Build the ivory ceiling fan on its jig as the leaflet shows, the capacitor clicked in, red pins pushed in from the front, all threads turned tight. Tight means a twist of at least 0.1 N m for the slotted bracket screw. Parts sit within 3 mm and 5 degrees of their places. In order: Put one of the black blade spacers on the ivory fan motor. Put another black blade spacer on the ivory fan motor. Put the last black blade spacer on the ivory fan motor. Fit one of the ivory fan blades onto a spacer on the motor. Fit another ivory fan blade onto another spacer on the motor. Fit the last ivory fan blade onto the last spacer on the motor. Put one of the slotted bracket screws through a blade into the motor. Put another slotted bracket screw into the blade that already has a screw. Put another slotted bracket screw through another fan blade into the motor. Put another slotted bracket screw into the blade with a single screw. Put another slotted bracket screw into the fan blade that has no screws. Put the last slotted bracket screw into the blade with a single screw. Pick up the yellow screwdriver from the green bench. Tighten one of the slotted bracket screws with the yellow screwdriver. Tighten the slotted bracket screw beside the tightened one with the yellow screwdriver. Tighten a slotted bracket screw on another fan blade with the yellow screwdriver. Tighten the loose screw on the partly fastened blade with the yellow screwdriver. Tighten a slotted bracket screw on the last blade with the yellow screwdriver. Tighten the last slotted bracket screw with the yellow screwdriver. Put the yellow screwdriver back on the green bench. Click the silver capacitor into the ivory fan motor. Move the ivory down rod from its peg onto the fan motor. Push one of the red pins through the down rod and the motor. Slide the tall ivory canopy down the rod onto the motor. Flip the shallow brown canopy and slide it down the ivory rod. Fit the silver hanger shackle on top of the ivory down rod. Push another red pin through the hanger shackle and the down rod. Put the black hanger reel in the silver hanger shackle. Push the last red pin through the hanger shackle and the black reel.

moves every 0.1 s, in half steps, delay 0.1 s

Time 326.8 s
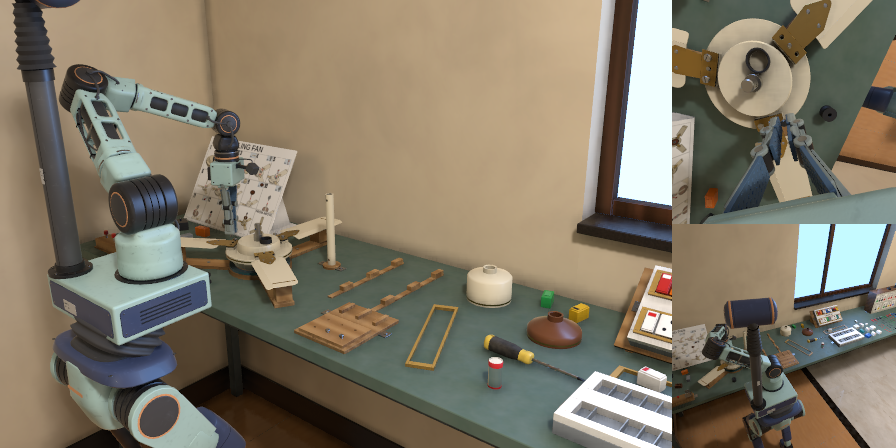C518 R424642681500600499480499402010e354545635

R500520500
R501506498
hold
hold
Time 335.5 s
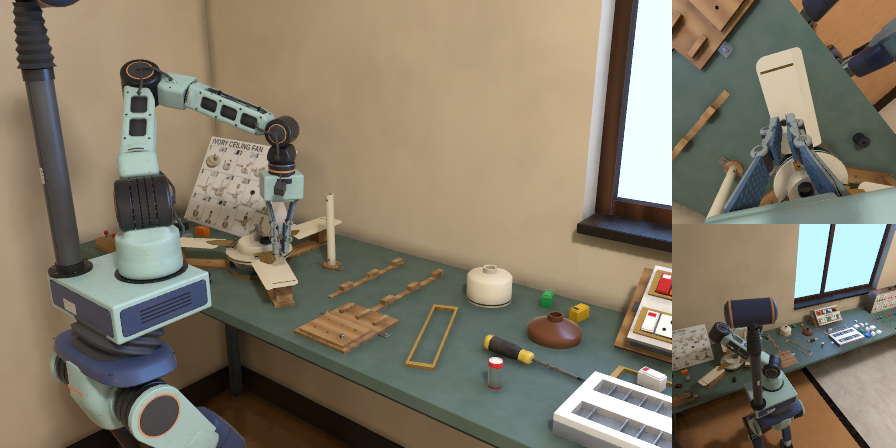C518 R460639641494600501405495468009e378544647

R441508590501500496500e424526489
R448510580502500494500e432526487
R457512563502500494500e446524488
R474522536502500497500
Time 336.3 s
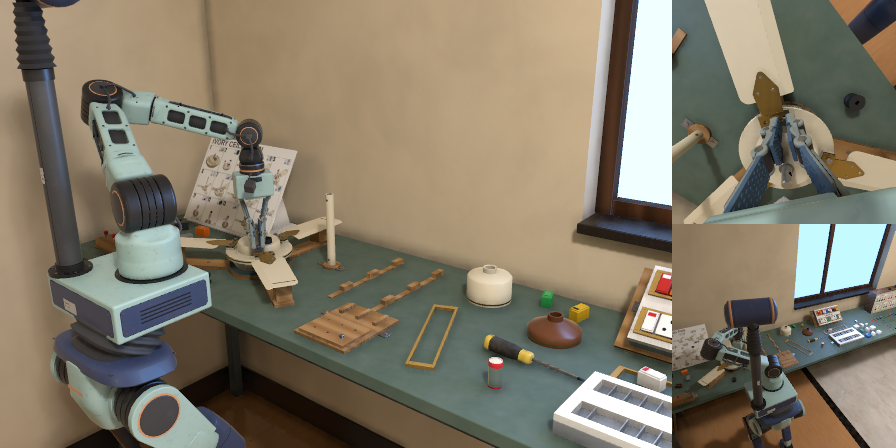C518 R445645662501600500405501469009e362552645

hold
hold
R500504500
R501510498
R501512498
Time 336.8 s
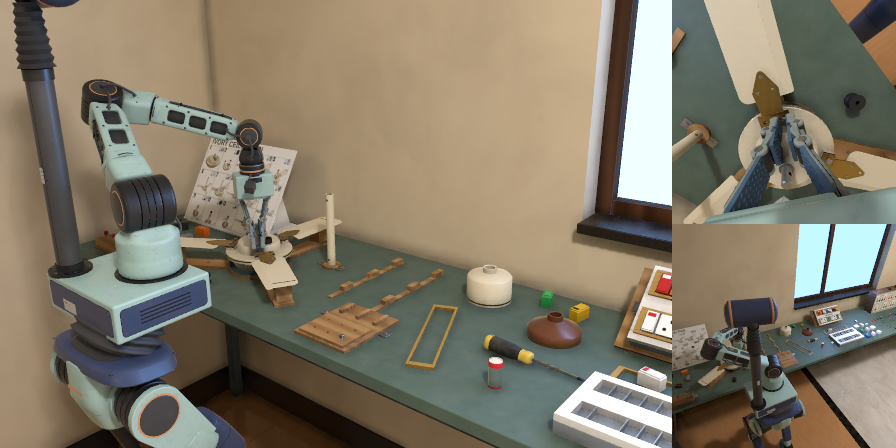C518 R445646662500600501405501468009e362553645

R500512500
R500510500
R500510500
R500508500
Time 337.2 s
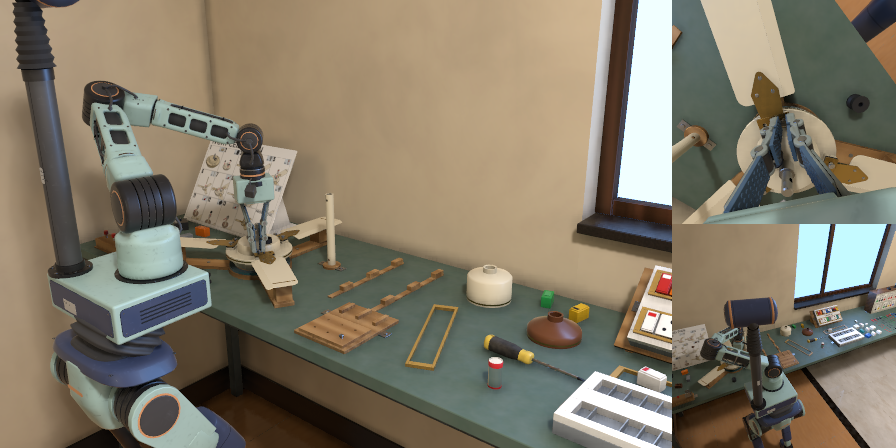C518 R446648662500600501405501468009e362553646

R500508500
R500500500
hold
hold
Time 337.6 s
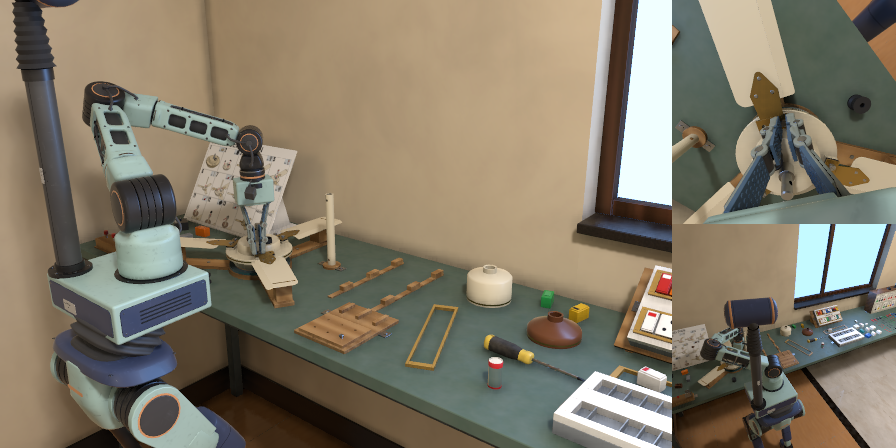C518 R445649662500600501405501468009e362554646

hold
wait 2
R500500500500500500508
hold
hold
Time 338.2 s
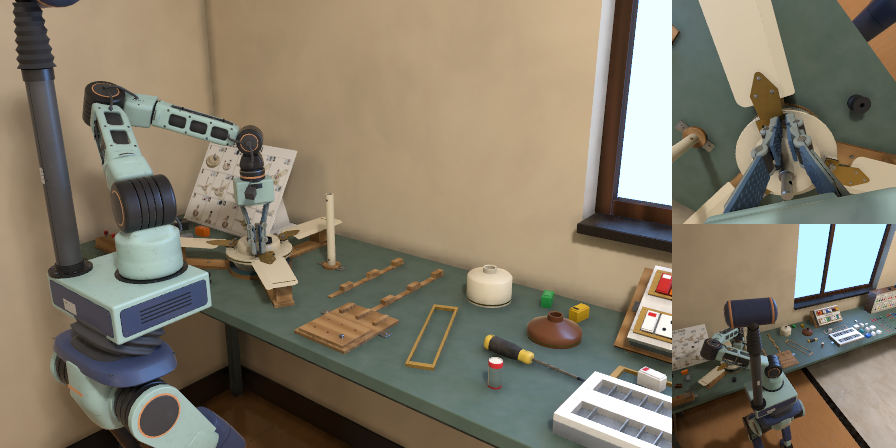C518 R445649662500600501405501469013e362553646

hold
R500498500
R501480498
R506460494499500502500
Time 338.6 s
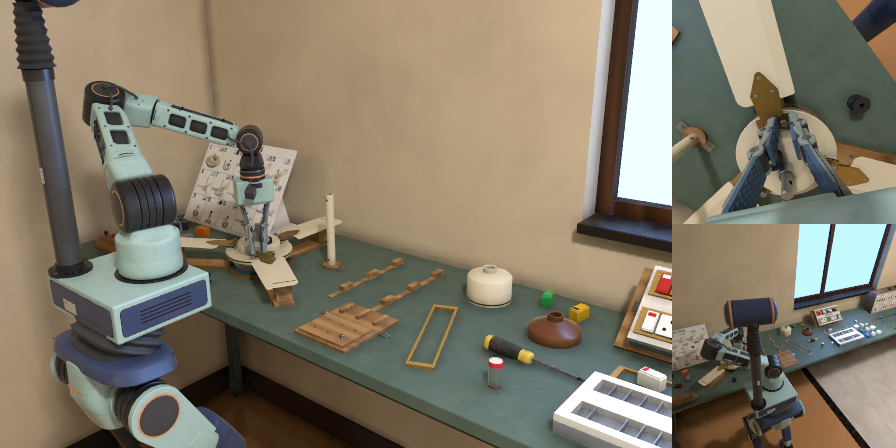C518 R446647662501600501405501469017e362552645

R527460470496500502500
R552470443493502503500e546486513
R566482424493502503500e564490523
R572490411493500503500
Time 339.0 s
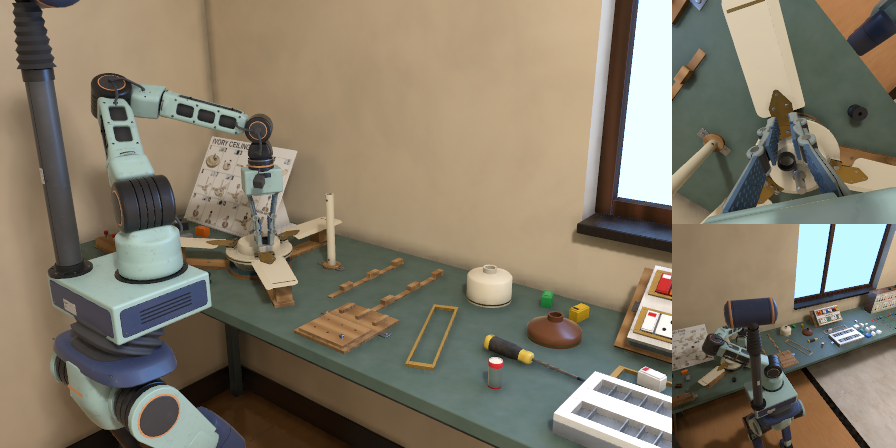C518 R455640651499600497405498469017e371549647

R571496406494500501500
R568500403494500501500e582486513
R564504401e583492511
R563506400e589490506
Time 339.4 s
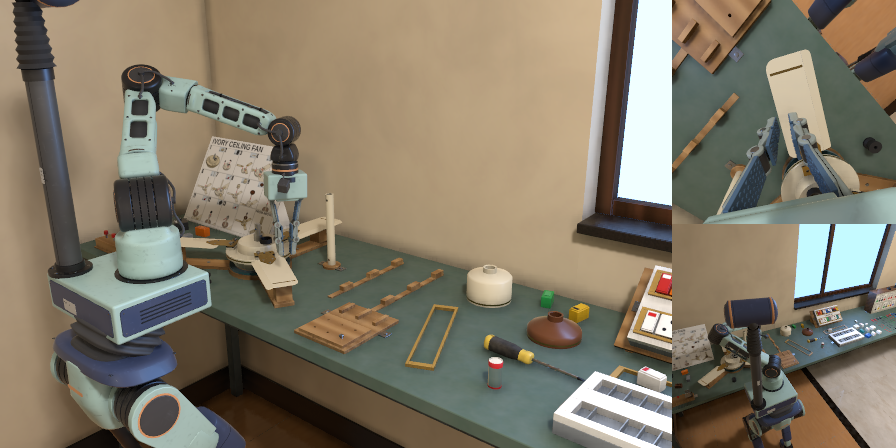C518 R471640630497600494405496469017e390545650

R560508401e591490500
R558512400e595492493
R558516397e600492486
R555518397501500498500e605492478
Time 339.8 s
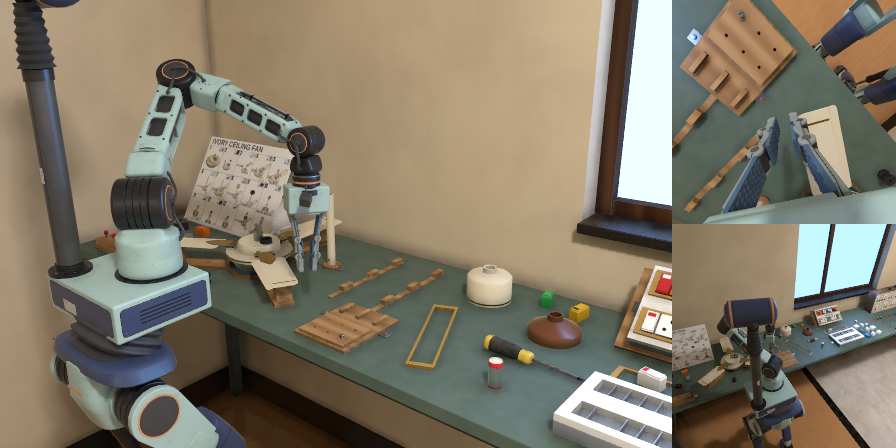C518 R484642607497600494405496469017e413542649

R553520396502500497500e605496471
R549522396502500497500e605498463
R545526398504498498500e604500453
R540532402505498496500e602504447
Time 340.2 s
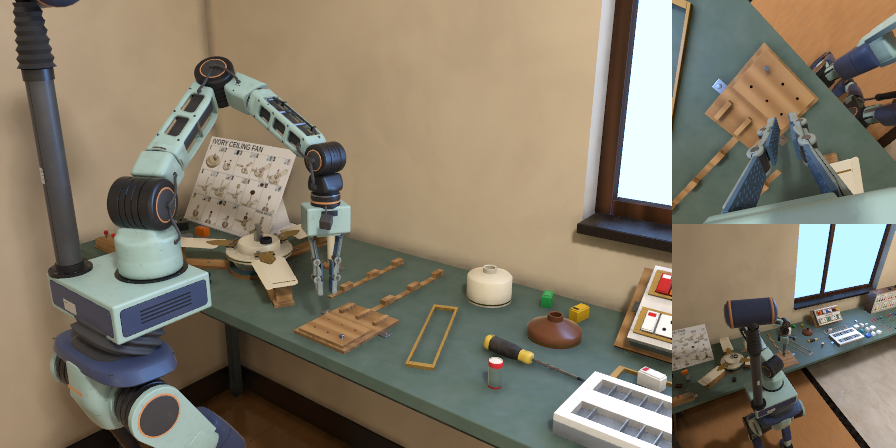C518 R496648584498600497405497469017e437542640

R532536418505500496500
R523538436505500496500
R513536465
R505532489
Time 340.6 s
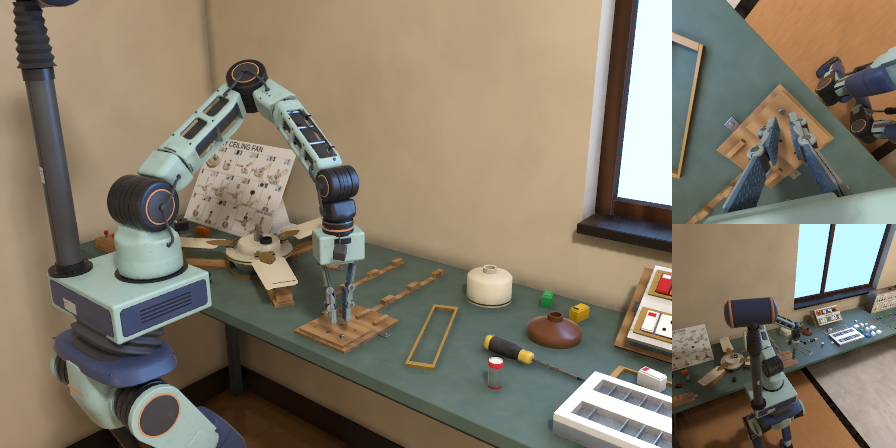C518 R501656570500600501405500468017e454544630

R499520502
hold
hold
hold
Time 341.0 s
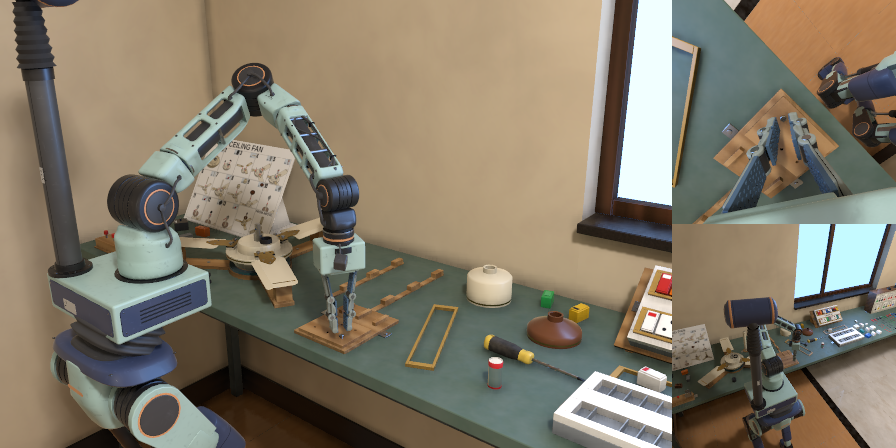C518 R501658570500600501405501468017e454545630

R503508499
R503518499498500499500
R502522501
R500518500
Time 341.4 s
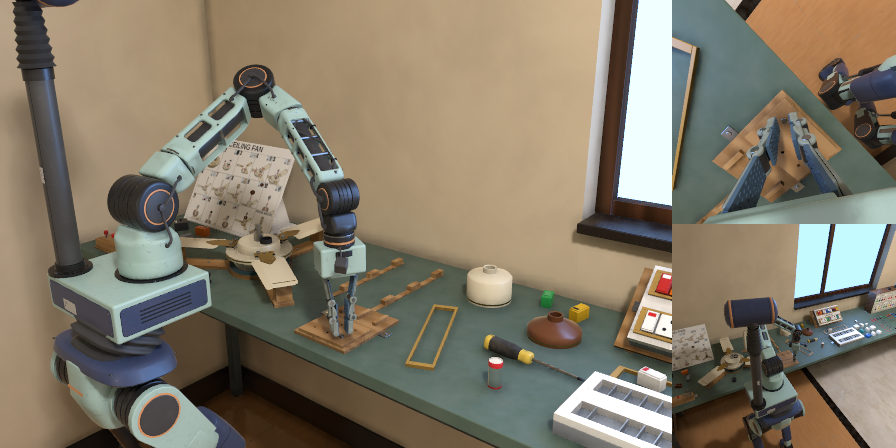C518 R501662570501600500405501468017e456546630

hold
R500502500
hold
R500500500500500500491
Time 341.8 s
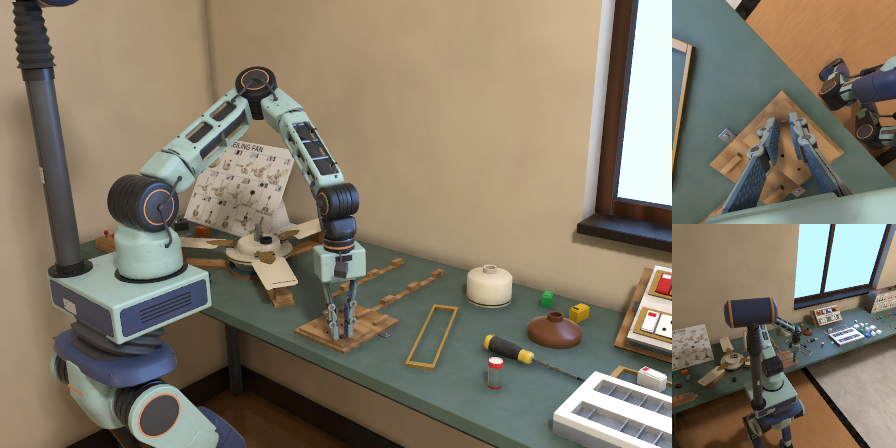C518 R501663570501600500405501468017e456547630

hold
hold
hold
hold
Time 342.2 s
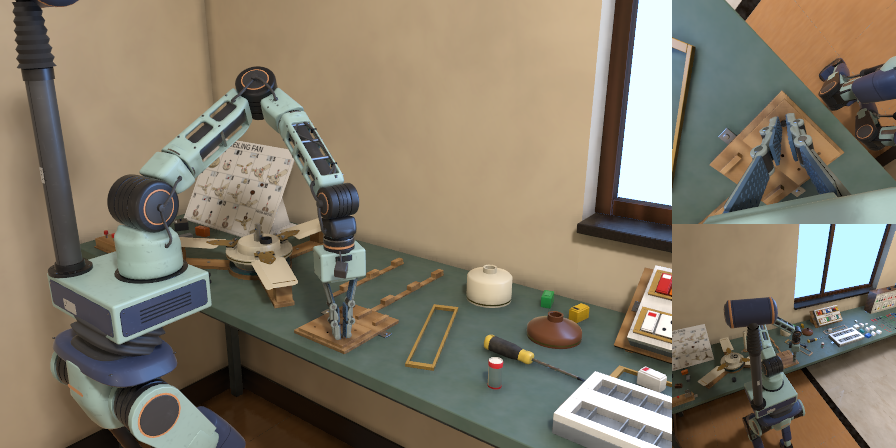C518 R501663570501600500405501468010e456547630

R500500500500500500497
R500494500e497502505
R500480500e490496505
R500472500
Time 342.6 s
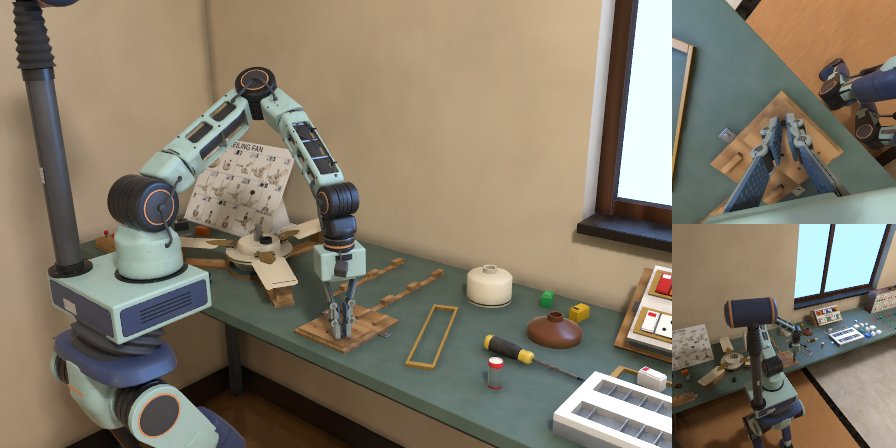C518 R501661570501600500405501468009e455547631

R499472502
R500480500
hold
hold
